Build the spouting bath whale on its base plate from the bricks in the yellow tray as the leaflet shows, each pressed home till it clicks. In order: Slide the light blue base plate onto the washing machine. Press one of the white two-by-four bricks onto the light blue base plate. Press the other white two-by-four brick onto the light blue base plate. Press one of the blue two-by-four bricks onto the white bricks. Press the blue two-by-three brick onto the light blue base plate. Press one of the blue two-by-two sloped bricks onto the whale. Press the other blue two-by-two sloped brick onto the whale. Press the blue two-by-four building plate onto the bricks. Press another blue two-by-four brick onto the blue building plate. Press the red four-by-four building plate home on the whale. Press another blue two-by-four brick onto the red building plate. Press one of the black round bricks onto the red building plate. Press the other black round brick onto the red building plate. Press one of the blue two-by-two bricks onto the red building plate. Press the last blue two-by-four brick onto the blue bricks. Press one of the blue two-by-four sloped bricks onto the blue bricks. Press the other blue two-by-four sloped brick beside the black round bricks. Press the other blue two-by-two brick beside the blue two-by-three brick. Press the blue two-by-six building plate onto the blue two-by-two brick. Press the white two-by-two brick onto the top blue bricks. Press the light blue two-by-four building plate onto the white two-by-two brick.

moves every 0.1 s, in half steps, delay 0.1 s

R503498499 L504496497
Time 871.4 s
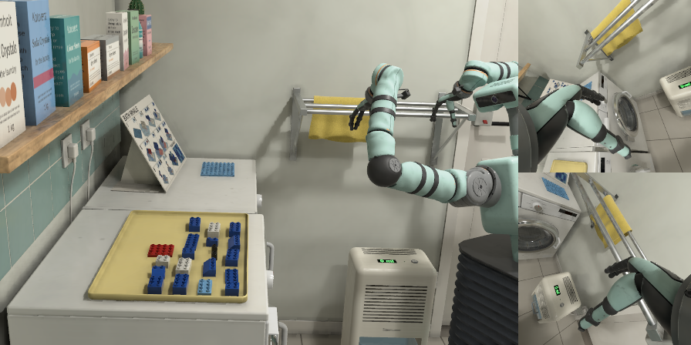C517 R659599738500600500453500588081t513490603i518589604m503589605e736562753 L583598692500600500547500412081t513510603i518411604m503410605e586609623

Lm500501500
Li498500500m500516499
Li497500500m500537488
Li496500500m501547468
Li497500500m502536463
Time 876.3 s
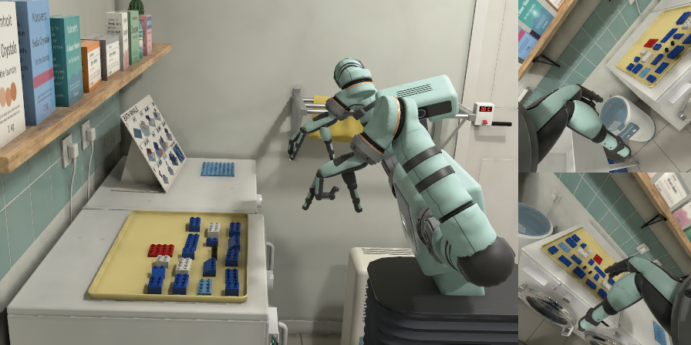C517 R532594595500600500400500503081t513490603i518589604m503589605e566552671 L534594506500600500600500497061t513511603i513411604m505463563e597602476

B507505513
hold
hold
hold
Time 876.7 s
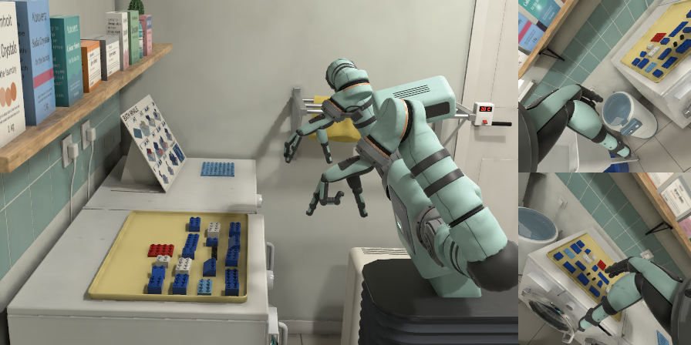C517 R530594590500600500400500499081t513490603i518589604m503589605e559552666 L535593501500600500600500500061t513511603i513411604m505463563e599602471

hold
hold
hold
hold
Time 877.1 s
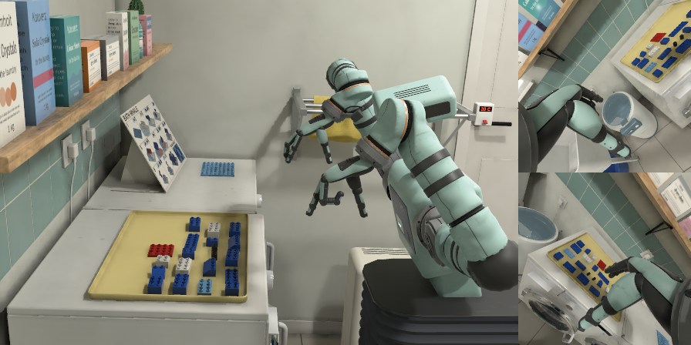C517 R530594589500600500400500499081t513490603i518589604m503589605e559552665 L534593501500600500600500500061t513511603i513411604m505463563e599602471

hold
L503496504
L499502506501502498500
L491510513503508499500
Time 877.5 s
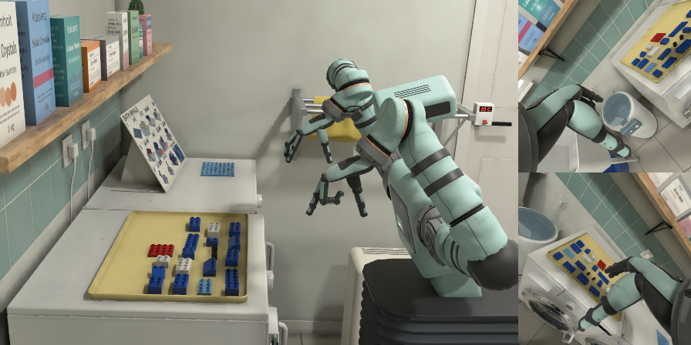C517 R530594590500600500400500500081t513490603i518589604m503589605e559552665 L535593501500600500600500500061t513511603i513411604m505463563e599602471

L484518523504514497500
L477526533506518496500e487506500
L470534541508524497500e485508499
L464542549512528499500e485510499
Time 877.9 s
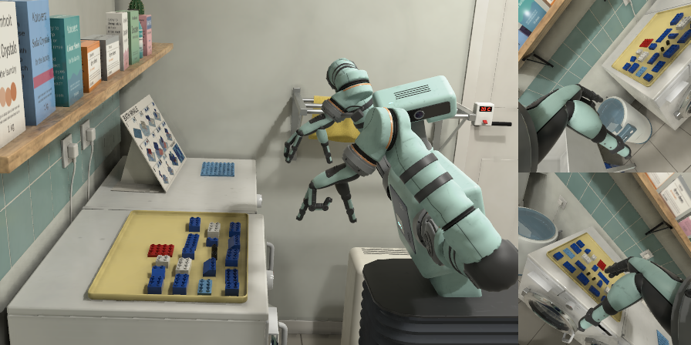C517 R530594590500600500400500500081t513490603i518589604m503589605e559552665 L530599507503600504599497489061t513511603i513411604m505463563e597603471

L459548553513530502500e484506501
L454550555512532506500e482510500
L452552559512534511500e479510501
L452554559513532514500e478512500
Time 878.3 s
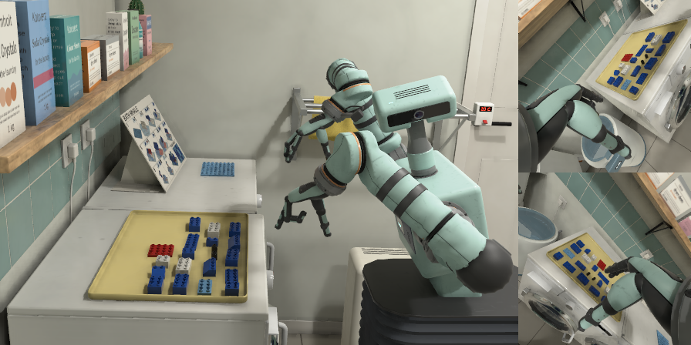C517 R530594590500600500400500500081t513490603i518589604m503589605e559552665 L520610519503599511594501465061t513511603i513411604m505463563e594604472

L452554554513530518500e480514499
L455554553513528522500e482510500
L458552548512526524500e482512500
L463546542510522525500e481510502
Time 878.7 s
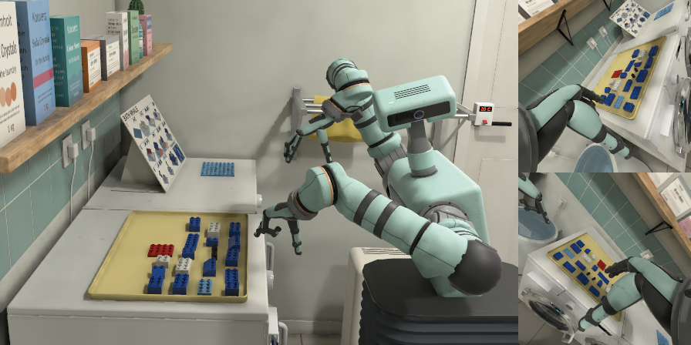C517 R530594590500600500400500500081t513490603i518589604m503589605e559552665 L510622529496598519584513448061t513511603i513411604m505463563e590605472

L467540535507516526500e484510501
L472534528505514525500e486506502
L479530523504510522500e487502503
L484524519504508518500e491504500
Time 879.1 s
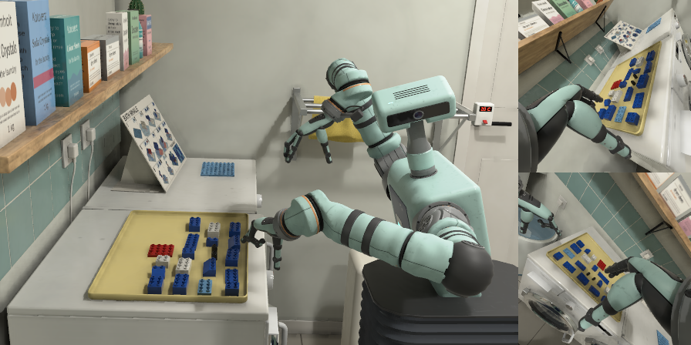C517 R530594590500600500400500500081t513490603i518589604m503589605e560552665 L501632537480595526571532437061t513511603i513411604m505463563e587605472

L489516512502506514500e490502502
L494508508500502509500
L497502505500500504500
hold
